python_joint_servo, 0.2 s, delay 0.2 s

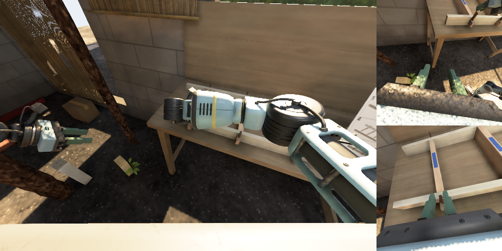R joints 109 2 -100 76 -139 87 103, 639 -13 113, 67 -28 -69, -39 -92 0, 19. L joints 139 91 -126 112 -69 40 -37, 476 394 144, 49 -51 -71, -71 -70 1, 46. Torso joints 424. Base. Head 0 48. Camera 183 0 531, 67 0 -74, 0 -100 0
right.servo_j([1.901, 0.041, -1.746, 1.325, -2.432, 1.524, 1.801])
right.gripper.move(0.019)
left.servo_j([2.423, 1.585, -2.193, 1.961, -1.198, 0.701, -0.649])
left.gripper.move(0.046)
torso.move(0.424)
base.move(0.000, 0.000, 0.000)
head.move(-0.002, 0.839)

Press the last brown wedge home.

right.servo_j([1.901, 0.039, -1.746, 1.320, -2.432, 1.522, 1.798])
right.gripper.move(0.000)
head.move(-0.003, 0.839)
